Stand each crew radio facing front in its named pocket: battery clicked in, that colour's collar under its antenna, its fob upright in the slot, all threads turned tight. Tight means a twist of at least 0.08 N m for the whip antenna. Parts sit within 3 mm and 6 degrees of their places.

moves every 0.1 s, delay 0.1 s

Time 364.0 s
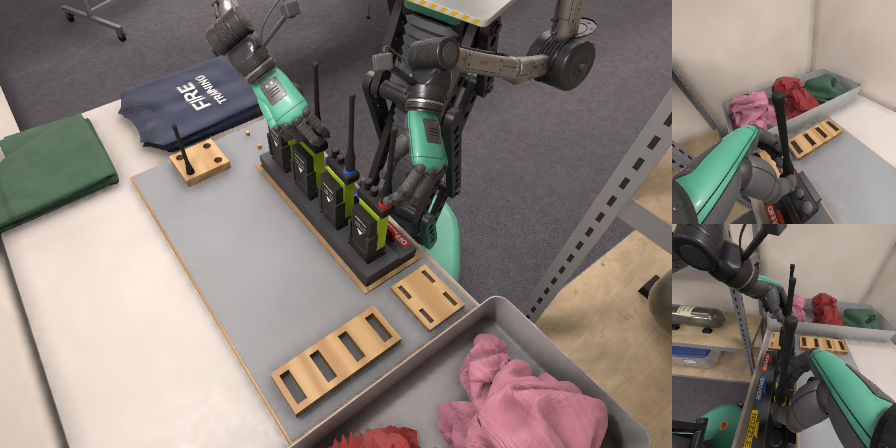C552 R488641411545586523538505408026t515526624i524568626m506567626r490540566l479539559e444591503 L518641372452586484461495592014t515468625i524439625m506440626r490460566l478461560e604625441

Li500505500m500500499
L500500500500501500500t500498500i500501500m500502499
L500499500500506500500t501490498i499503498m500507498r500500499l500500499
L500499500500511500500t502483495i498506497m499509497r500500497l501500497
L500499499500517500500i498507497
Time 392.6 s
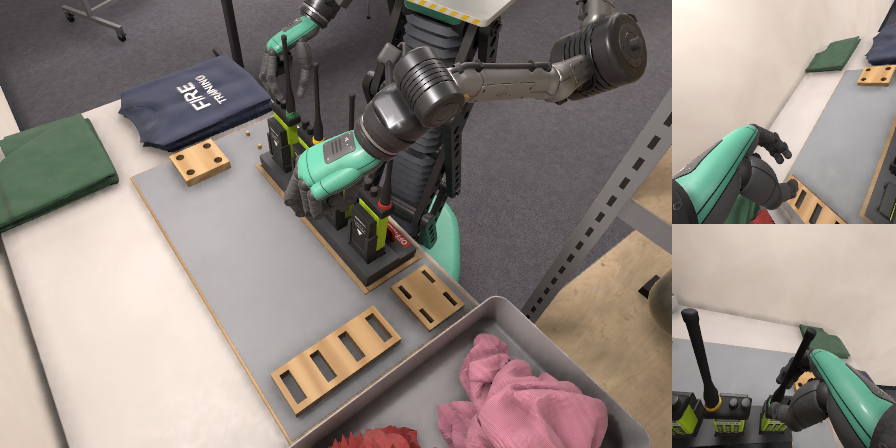C552 R474636432501593463404491475026t515526625i523567626m506568625r490541563l478540557e466614533 L494620345500600501600500510030t515476624i524431626m507431625r490460566l478461559e588591388

Rl500500502
hold
R500500500500496499500r500500501
R498504500501482494500
R496507499501466490500l501499501
R495507499502456488500
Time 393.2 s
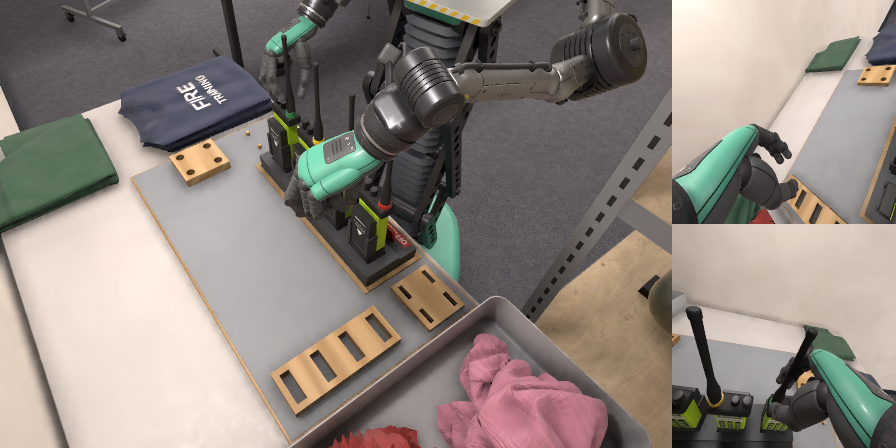C552 R474637431511593465409496459026t515526625i523567626m506568626r490540566l478540559e460607540 L494620345500600501600500510030t515476624i524431626m507431625r490460566l478461559e588591388

R495505499503453488500
R495503497504453489500
R495502495505454490500
R496501493505454492500
R499500493504451495500
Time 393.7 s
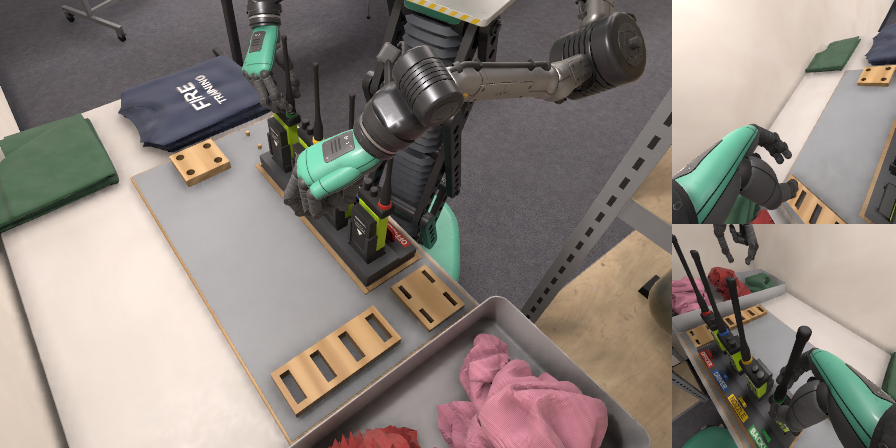C552 R473640431545589499468515406026t515526625i523567626m506568626r490540566l479539560e445591537 L494620346500600501600500510030t515476624i524431626m507431625r490460566l478461559e588591388

R501499494501447498500t500503500i500497500m501497500
R503498495500445499500t500506500i500495500m501495500
R504498495499443499500t500506500i500495500m500495500
R505499496499442499500t500505500i500494500m500494500
R505499497500443500500t500505500i500494500m500494500
